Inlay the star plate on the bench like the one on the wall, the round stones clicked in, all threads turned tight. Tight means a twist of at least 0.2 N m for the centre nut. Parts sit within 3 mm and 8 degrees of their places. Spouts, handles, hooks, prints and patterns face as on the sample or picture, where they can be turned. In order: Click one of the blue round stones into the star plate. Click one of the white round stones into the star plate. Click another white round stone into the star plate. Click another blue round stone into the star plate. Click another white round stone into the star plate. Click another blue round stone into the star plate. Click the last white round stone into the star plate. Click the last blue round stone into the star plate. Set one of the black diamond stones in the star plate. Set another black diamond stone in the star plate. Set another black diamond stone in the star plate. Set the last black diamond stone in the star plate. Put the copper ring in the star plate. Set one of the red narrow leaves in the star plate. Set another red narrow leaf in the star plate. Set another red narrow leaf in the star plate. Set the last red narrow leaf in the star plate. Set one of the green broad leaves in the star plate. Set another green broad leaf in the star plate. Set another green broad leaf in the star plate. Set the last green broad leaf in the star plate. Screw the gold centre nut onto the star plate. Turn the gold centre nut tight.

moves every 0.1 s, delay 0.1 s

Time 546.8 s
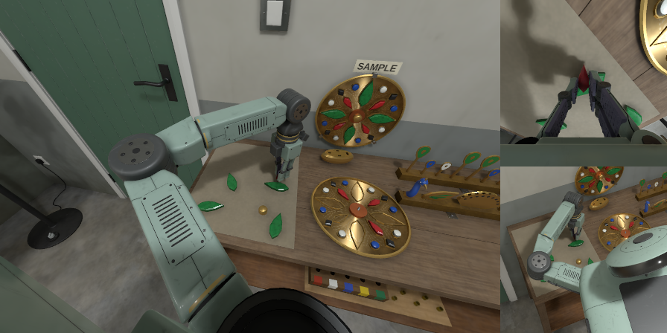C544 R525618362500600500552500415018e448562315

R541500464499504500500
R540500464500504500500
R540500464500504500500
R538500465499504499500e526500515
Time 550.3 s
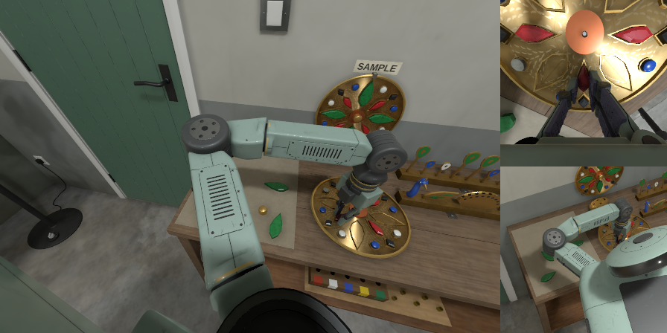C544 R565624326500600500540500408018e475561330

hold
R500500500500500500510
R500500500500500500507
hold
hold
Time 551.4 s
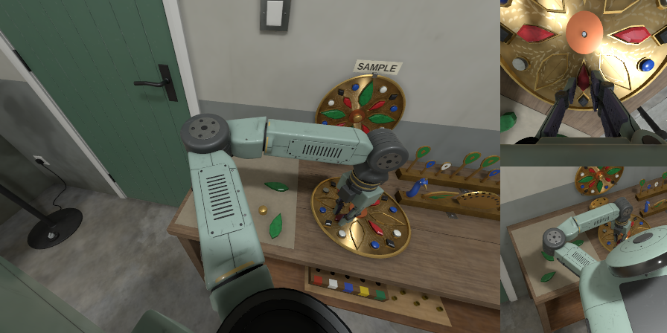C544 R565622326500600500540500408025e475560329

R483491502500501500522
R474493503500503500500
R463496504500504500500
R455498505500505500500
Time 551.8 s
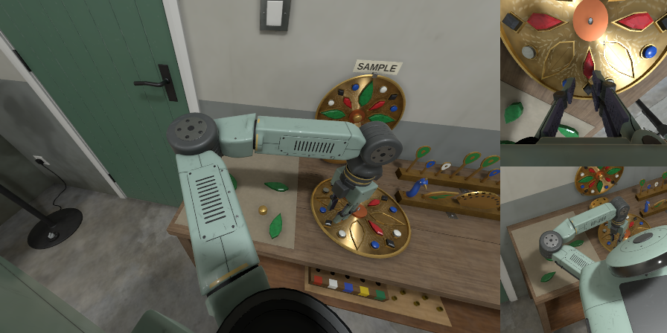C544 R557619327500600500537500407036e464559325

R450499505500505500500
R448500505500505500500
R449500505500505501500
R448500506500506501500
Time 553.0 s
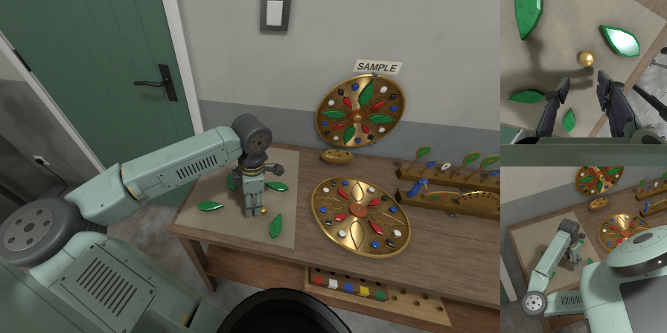C544 R492619334500600500515500401047e420571278

R451501505500505500500e489488462
R454501505500505500500
R460501504500504501500
R469502504500503501500
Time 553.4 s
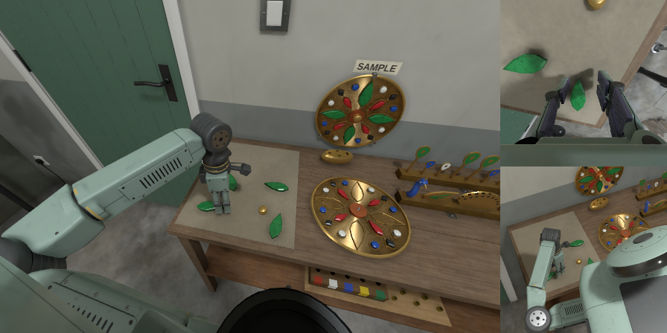C544 R472619336501600500507499400047e416570265

R476502503500502501500
R484501502500502500500
R490501501
hold
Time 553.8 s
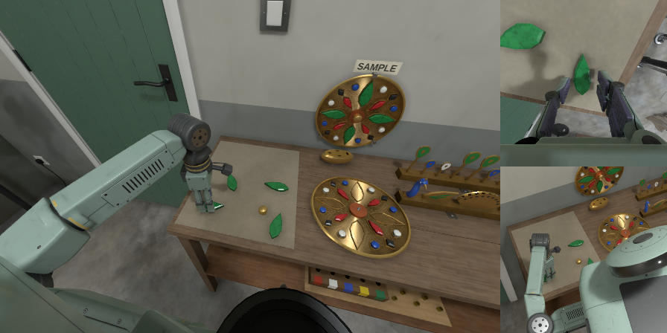C544 R463620337501600499504499400047e415571261

R499500500
hold
hold
R500500500
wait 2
R500503501
R500506501501501501500
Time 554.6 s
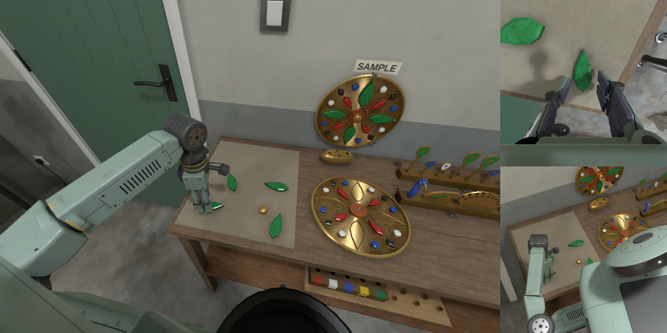C544 R462620337500600500504499400047e415571261

R500509501
R500509500
R500509500
R500508500
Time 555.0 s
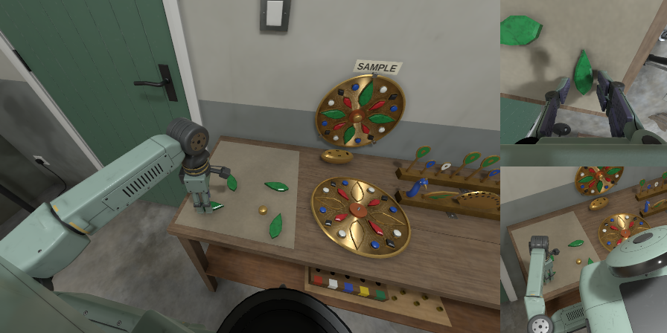C544 R462623337500600500503500400047e415572261

R500505500
R500503500
hold
hold
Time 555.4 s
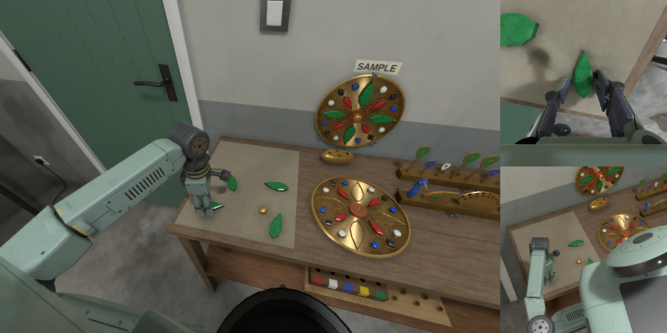C544 R462625337500600500503500400047e415574260

R500500500500500500481
hold
hold
hold
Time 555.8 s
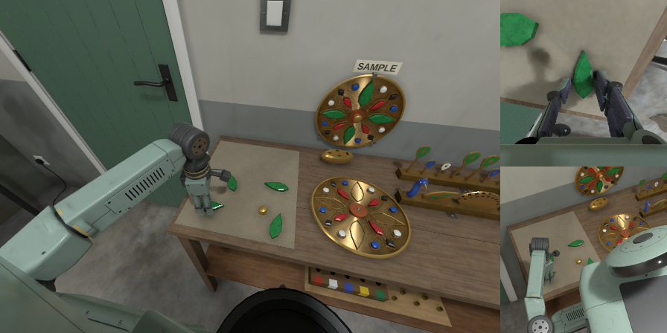C544 R462625337500600500503500400040e415574260

hold
hold
R500500500500500500492
hold
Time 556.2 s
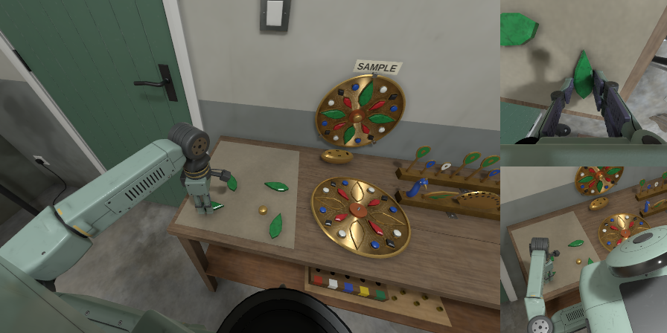C544 R462625337500600500503500400034e415574260

hold
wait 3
R500497500
R500494500
R500491500
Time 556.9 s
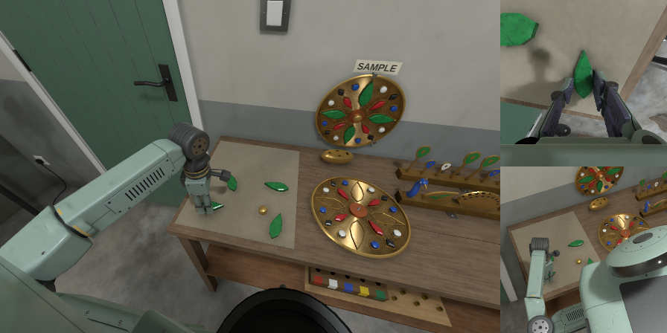C544 R462625337500600500503500400034e415573260

R501489500
R507488500
R515489499500501500500
R525492498500502500500
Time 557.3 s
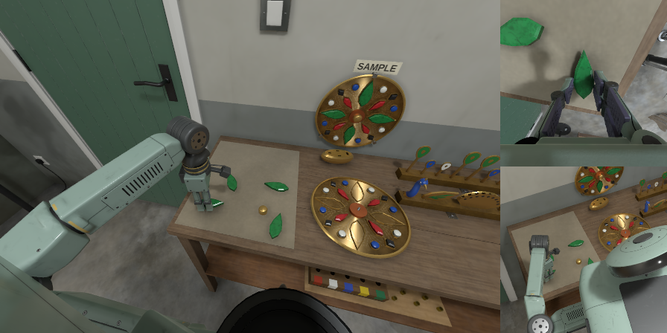C544 R463621337500600501503501400034e415571261

R535493497500503500500
R545496497500504500500
R552498496500505500500
R554500496499505499500
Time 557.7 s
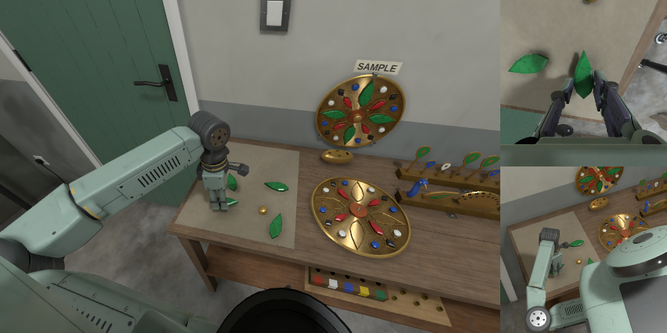C544 R480618336499600501498501400034e419567273

R555499496499505499500
R555500496500505499500
R554500495500505499500
R553500495500505499500
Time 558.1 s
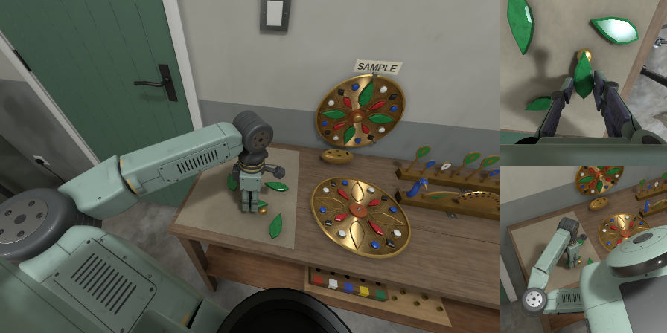C544 R503618334499600500491500400034e427564291

R554500496500505499500
R554500496500505500500
R554499496500504500500
R555499496500504499500
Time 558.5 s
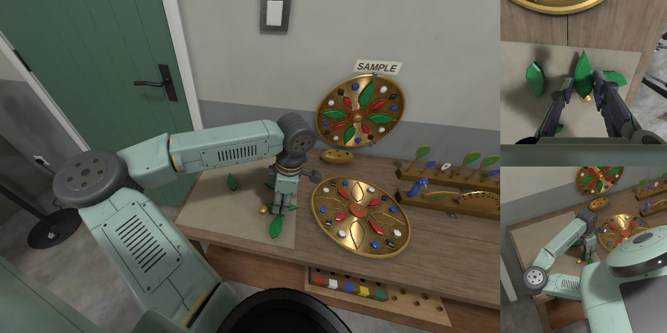C544 R526618332499600500484500401034e442560309

R554500496500505499500
R554500496501505499500e546499533
R554500495501505499500
R554500495500505499500
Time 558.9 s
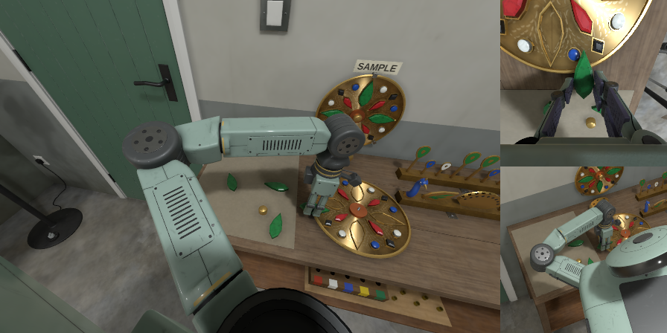C544 R549618331499600500477500403034e462558323

R554500496500505499500
R555500496500505499500
R554500496501505500500
R550500496501504500500
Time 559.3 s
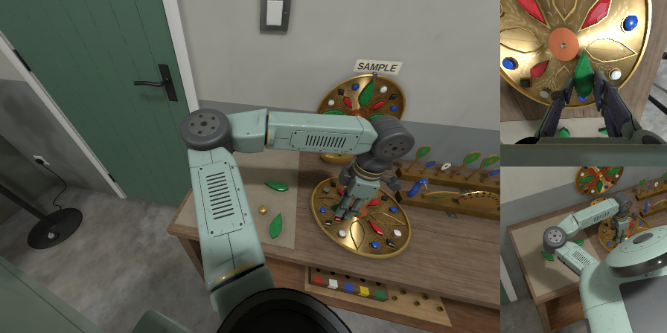C544 R571618329499600500470500404034e484557332

R548500497500504499500
R541501497500504499500
R535502498500503499500
R526503498501502499500
